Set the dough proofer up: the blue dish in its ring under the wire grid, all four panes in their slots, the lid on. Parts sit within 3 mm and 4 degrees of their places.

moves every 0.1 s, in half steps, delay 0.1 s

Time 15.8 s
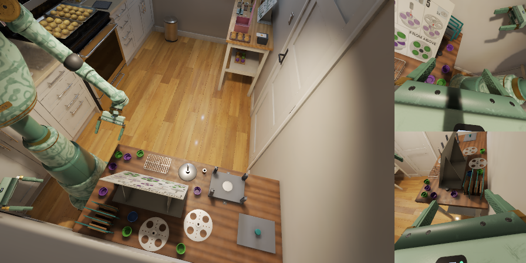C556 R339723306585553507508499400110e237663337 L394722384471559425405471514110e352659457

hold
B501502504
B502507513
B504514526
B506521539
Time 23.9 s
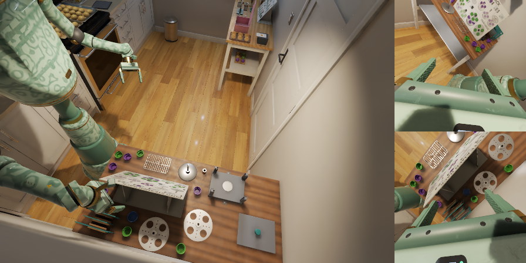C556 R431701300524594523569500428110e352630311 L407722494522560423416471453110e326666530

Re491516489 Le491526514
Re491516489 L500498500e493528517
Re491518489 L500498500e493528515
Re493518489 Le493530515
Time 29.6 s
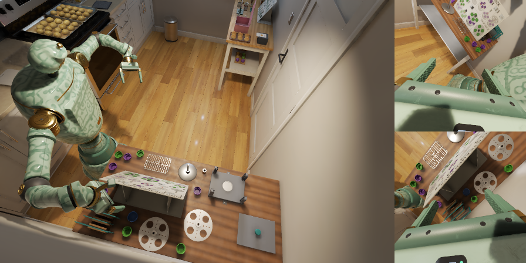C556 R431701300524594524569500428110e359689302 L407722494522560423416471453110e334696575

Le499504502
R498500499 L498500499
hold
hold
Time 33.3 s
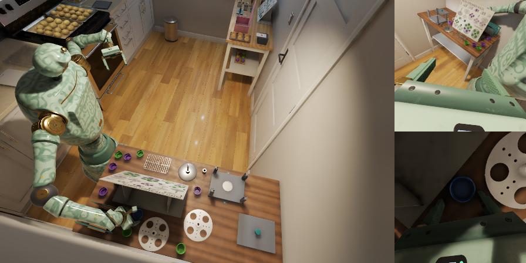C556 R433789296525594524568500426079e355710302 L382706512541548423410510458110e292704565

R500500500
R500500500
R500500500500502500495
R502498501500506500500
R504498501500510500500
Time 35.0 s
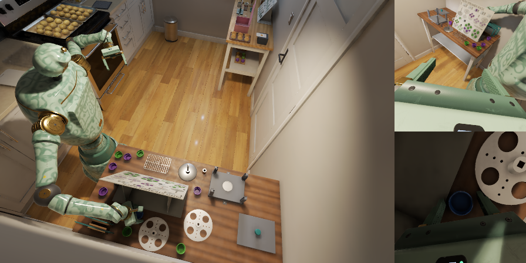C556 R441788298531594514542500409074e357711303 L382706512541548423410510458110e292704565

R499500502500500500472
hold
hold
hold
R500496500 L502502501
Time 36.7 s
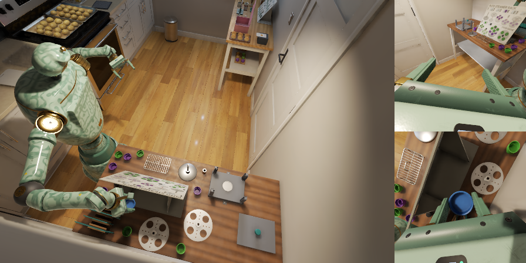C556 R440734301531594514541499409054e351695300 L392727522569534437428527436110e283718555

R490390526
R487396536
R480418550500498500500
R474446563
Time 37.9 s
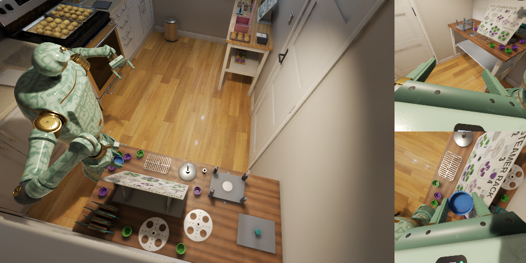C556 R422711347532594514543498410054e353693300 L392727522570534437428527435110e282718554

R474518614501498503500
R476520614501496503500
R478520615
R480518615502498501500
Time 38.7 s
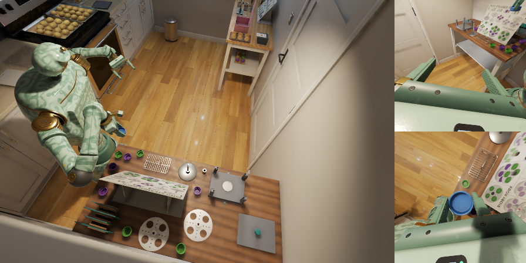C556 R413719395530594515545499411054e390701320 L392727522570534437428527435110e282718554

R495518614e573478595
R499516615503498499500e563480604
R501516616e553480603
R503518614502498501500e544484606
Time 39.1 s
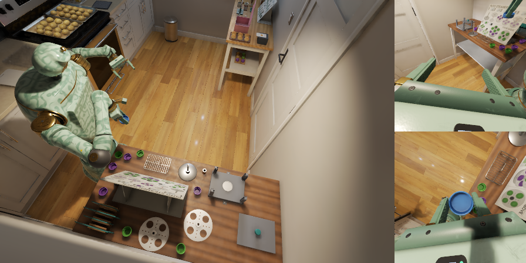C556 R412723419531594515547499412054e406696341 L392727522570534437428527435110e282718554

R506518613e534480603
R510518614502498501500
R514516614503496499500e516488600
R517516612e509490602
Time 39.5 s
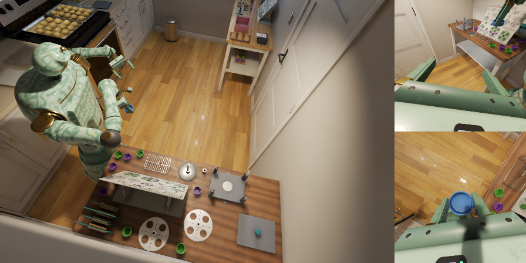C556 R413727443530594515548499412054e413692363 L392727522570534437428527435110e282718554

R518516613e502492597
R521518612502498501500e496500599
R525516613e488494597
R525520611503498499500e482500595
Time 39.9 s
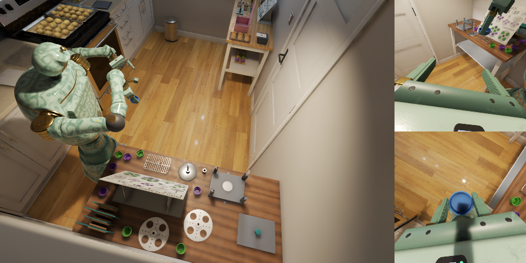C556 R417731467530594515549499413054e414689385 L392727522570534437428527435110e282718554

R526534603e478512589
R525554592503498499500e476520583
R520572569e479534558
R513584544
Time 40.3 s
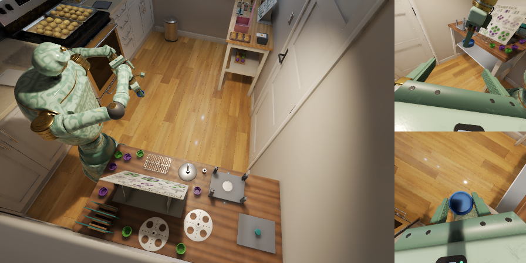C556 R422739488530594515550498413054e409691405 L392727522570534437428527435110e282718554

R508572521504498501500
R504550508
R502524501
R503508499
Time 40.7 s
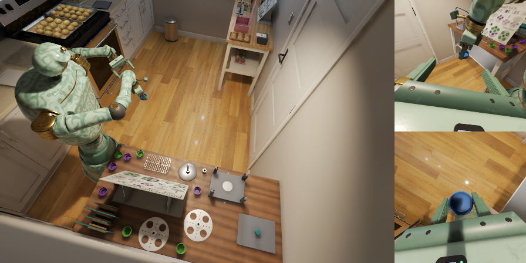C556 R423753492530594517550500414054e407699410 L392727522570534437428527435110e282718554

hold
hold
hold
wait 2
B502502498
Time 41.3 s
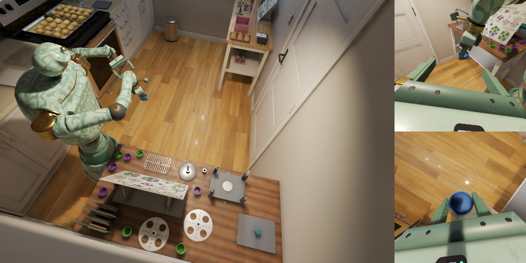C556 R423753492530594517550500414054e407700410 L392727522570534437428527435110e282718554

B503504495
B505506491
B507507489
B509510486
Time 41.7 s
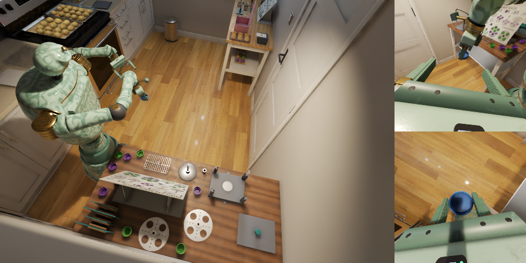C556 R425753492530594517549500413054e407700410 L395727522569534436428527436110e285718556

B511512484
B513514481
B514515479
B516517476
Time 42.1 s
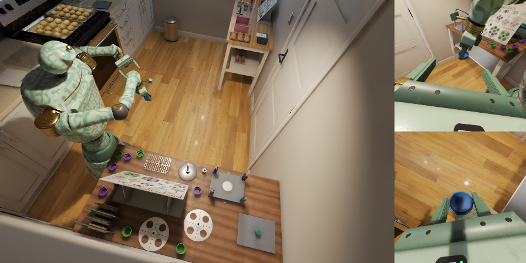C556 R432753492531594515545500411054e410700411 L403727524566534433425527440110e295718563

B518519473
B519521470
B521522468
B523524466
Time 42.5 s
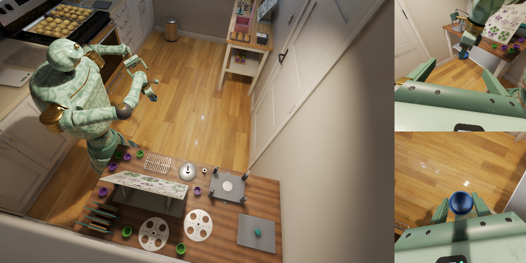C556 R443753491532594513538500407054e415700412 L416727525560534428420527446110e312718572

B524526464
B525527462
B527528460
B529529458
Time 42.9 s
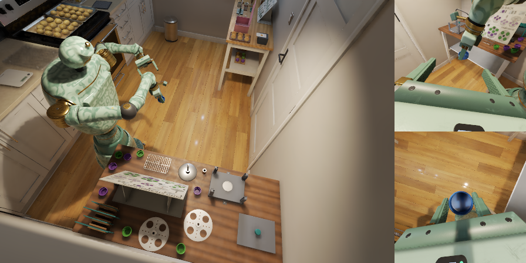C556 R458753489533594510528500404054e422700413 L435727525552534422415527455110e336718583

B530531456
B531532454
B532533452
B533534451
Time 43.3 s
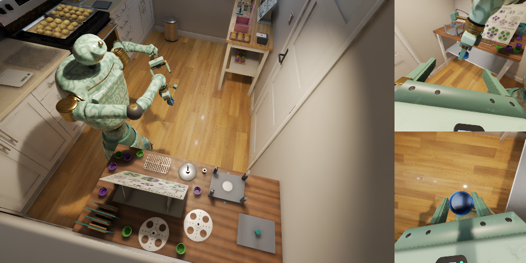C556 R476753483534594505515500401054e430700413 L458727522542534416410527466110e367718592

B534535450
R500500500 B535536449
B535537448
B536537446
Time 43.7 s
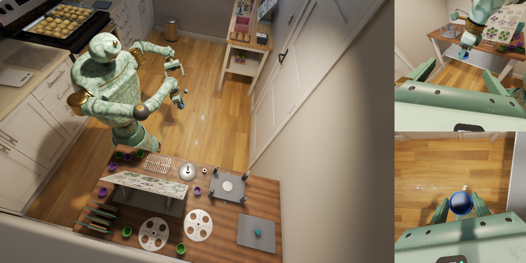C556 R495753474534594500500500400054e440700411 L483727516529534411406527480110e404718598

B537538445
B538539445
B538539444
B538539444
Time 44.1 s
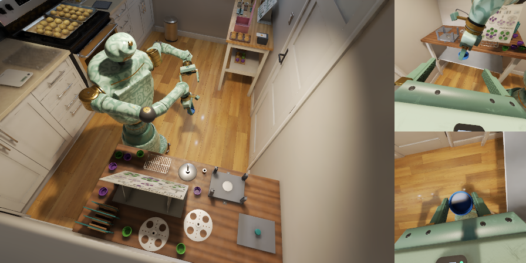C556 R514753462534594495484500401054e449700409 L509727504514534407404527495110e444718599

B539539443
B539539443
B539539443
B539540443
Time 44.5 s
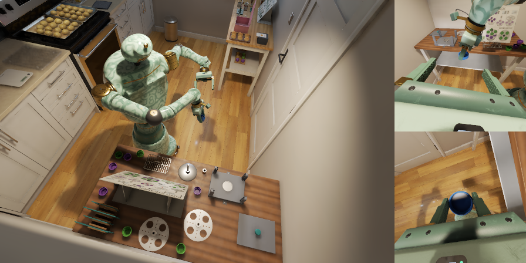C556 R531753445533594489468500405054e459700404 L533727488498534406404527511110e485718592

B538539444
B538539444
B538539444
B538538444
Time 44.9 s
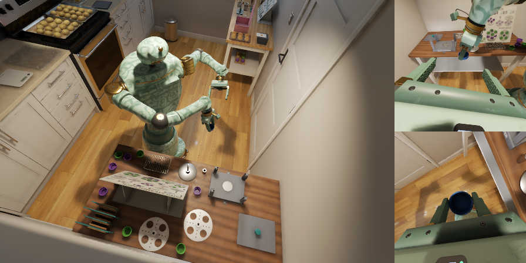C556 R546753426530594484453500412054e468700397 L555727468483534408408527527110e525718579

B537537446
B536537447
B535537448
B535536448
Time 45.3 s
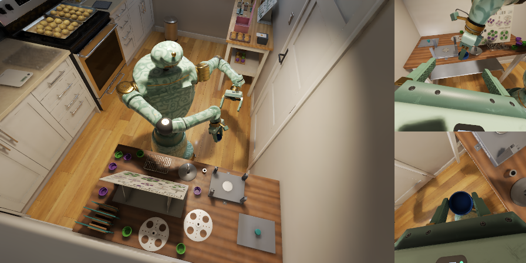C556 R557753406527594479439500421054e475700390 L573727446468534412413527542110e561718560

B534535450
B533534451
B532533453
B530531455
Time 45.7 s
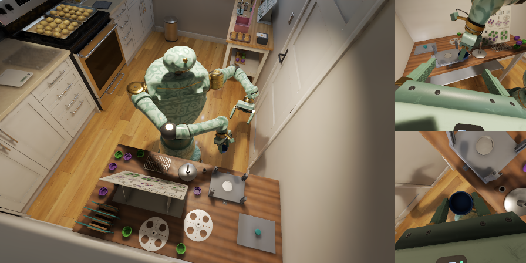C556 R564753386524594475428500431054e480700382 L585727423455534417420527554110e591718537

B529530457
B528529458
B527528461
B525527463
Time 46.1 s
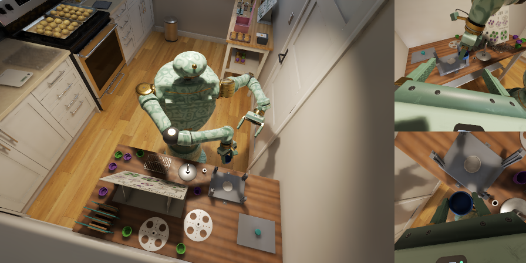C556 R567753367520594472420500441054e484700375 L593727401445534424428527564110e614718514

B523525465
B522523466
B521522469
B519520472
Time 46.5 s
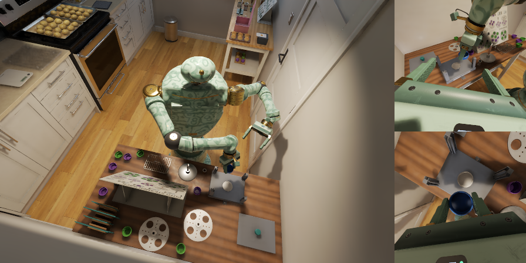C556 R568753352517594470414500449054e486700369 L598727383437534430435527571110e630718494

B517518474
B515517476
B513515479
B512513482
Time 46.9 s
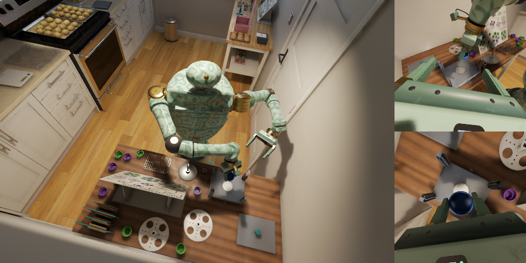C556 R568753341515594469410500456054e488700364 L600727370432534435441527576110e641718477

B510511485
B508509488
B507507490
B505505493
